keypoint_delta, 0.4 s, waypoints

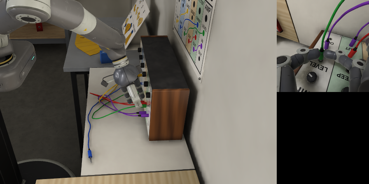R 21 688 907, 39 88 -28, -11 34 93, 6, tips 0 -18 158, 30 106 171, 0 11 160, -30 106 171. Camera 835, 2 57 82, 100 -3 0

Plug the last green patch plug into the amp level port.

R486504495505497495502502509t500499499i500518486m500507499r500518486
